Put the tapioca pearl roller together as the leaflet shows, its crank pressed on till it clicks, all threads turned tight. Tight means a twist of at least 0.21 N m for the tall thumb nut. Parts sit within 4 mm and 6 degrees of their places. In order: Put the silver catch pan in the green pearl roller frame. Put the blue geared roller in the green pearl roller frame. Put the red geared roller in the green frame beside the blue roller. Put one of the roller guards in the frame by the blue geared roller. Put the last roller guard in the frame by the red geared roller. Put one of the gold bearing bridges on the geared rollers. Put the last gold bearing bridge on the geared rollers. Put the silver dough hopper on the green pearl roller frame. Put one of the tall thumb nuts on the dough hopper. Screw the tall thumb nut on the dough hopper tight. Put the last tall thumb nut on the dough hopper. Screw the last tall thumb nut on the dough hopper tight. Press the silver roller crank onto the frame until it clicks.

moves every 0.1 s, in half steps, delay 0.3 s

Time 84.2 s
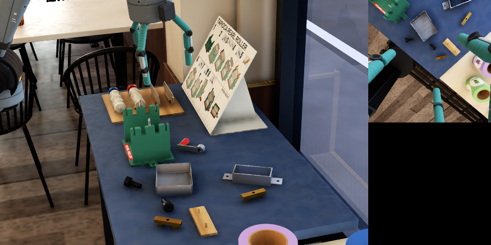C526 R484630588507599511599491515128e420556574

hold
B500505500
B500518500
B500534500
B500545501
B500546501
B500537500
B500522500
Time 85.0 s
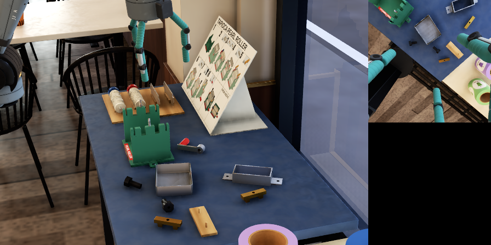C526 R481630597507599512599492515128e419556581

hold
hold
hold
hold
hold
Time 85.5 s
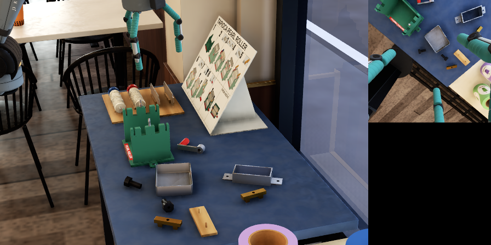C526 R478630611507599511598491515128e415556598

hold
hold
hold
R500508500e500508500
R500522502e500522500
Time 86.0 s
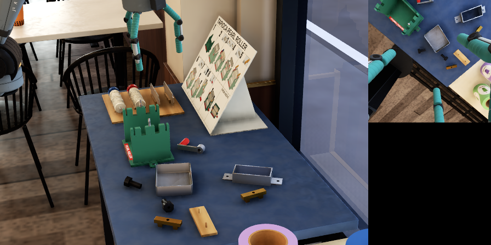C526 R478630611507599511598491515128e415556597

R500536500e500536500
R500548500e500542500
R500552500e500542500
R500548500e500540500
R500538500e500540500
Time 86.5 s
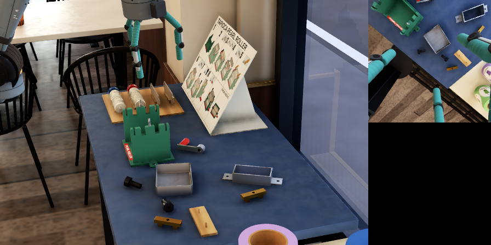C526 R478636611507599511598491515128e415560597

R500538500e500540500
R500540500e500540500
R500540500e500540500
R500532500e500540500
R500516500e500530500
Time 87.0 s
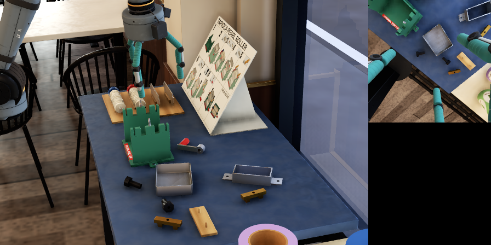C526 R478648611507599511598491515128e415572597

hold
hold
hold
hold
hold
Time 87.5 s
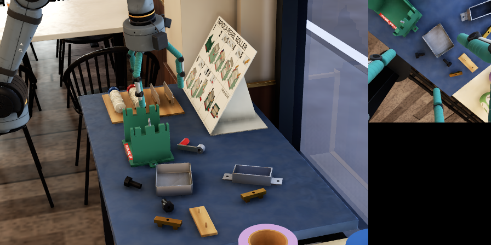C526 R478654611507599511598491515128e415580597

R498502500498502502500
R496508497497504504460
R497528495495506503460
R495552493493508505460
R493580493493508505460
R495602493491508505460
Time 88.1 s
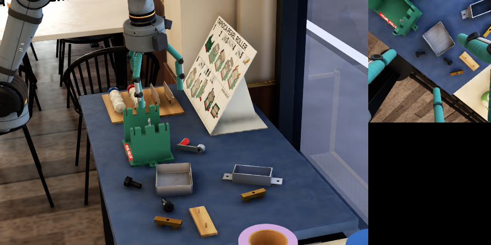C526 R478655610506599509599493513124e415580598

R495614493493508505460
R495614495495506503460
R497608495496504501460
R496596497496502499460
R498580500498502500460
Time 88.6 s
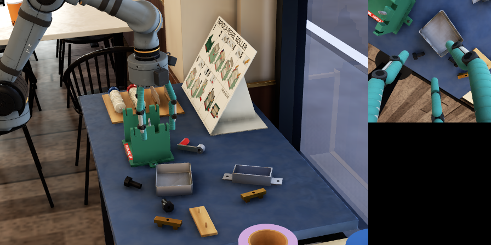C526 R476681609500600502600499506080e421583600

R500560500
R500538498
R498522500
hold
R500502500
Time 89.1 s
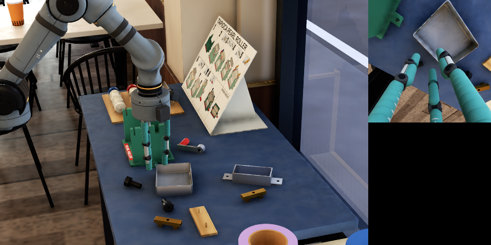C526 R476703608499600500600501504035e432590603

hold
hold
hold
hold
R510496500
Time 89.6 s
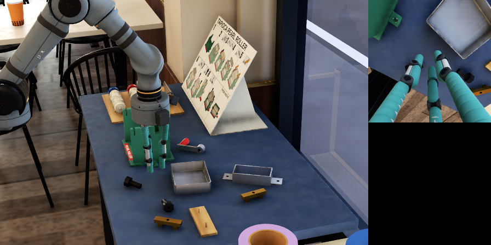C526 R476705608500600500600500504027e434591603

R520492500500496500500
R534494502500492500500
R548496502500490498500
R552502503500490498500
R546508502500492500500
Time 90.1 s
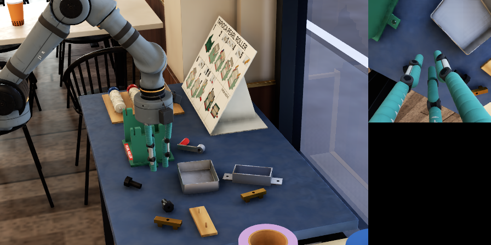C526 R479704608500600500600500506027e434592603

R533510500500494500500
R518508499
R506504499
R500502500500500498500
hold
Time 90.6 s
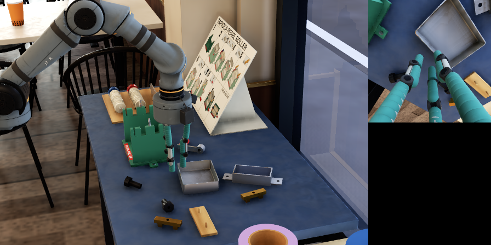C526 R491705608500600500599500514027e442599603

hold
R506510501
R508522501
R508532501
R506536501
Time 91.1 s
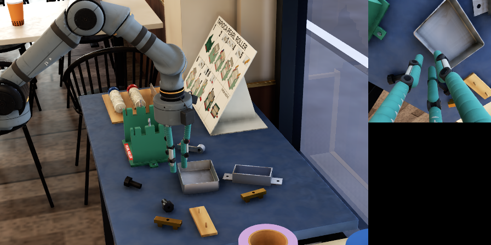C526 R491706608501600501599499514027e442599603

R502532500500500500500
R500524500
R500514500
R500508500
hold
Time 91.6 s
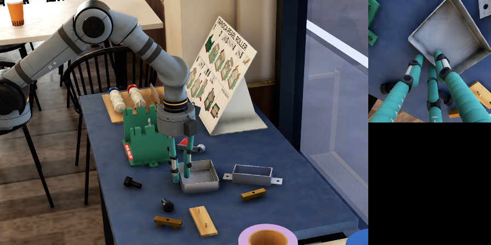C526 R492714609500600500599500514027e446605604

hold
R500500500500500500473
hold
hold
hold
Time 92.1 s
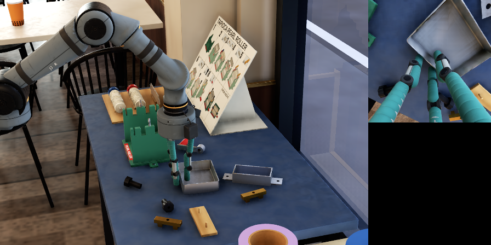C526 R492716609500600500599500514027e447606604

hold
hold
hold
hold
hold
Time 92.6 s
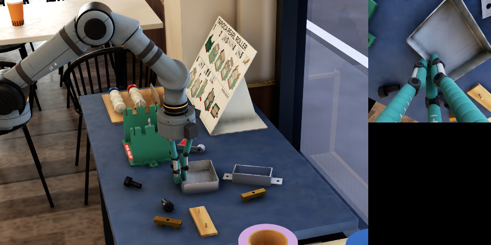C526 R492716609500600500599500514008e447606604

hold
R500492500
R500484500
R500466498
R501444494
R499420492
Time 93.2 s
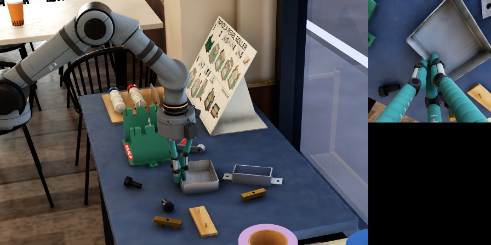C526 R492716609500600500599500514008e447605604

R494404491500498500500
R483394493
R471392501
R453398512500498502500
R435412525500496502500
